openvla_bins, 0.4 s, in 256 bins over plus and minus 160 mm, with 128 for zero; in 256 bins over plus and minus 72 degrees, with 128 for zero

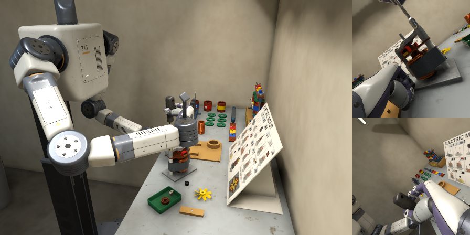R -19 -31 921, -66 -20 73, 75 -21 62, 25, tips 17 24 125, 25 63 126, 8 64 126, -10 43 56, -22 41 51. L 29 201 1128, 59 80 6, -70 47 54, 0, tips 21 -44 80, 17 -51 125, 6 -44 74, -10 -41 66, -22 -39 60. Base. Camera 644, -1 -92 -39

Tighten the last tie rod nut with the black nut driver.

128 128 128 128 145 135 27 128 128 128 128 128 128 128 128 128 128 128 128 128 128 128 128 128 128 128 128 128 0 128 128 128 128 128 128 128 128 128 128 128 128 128 128 128 128 128 128
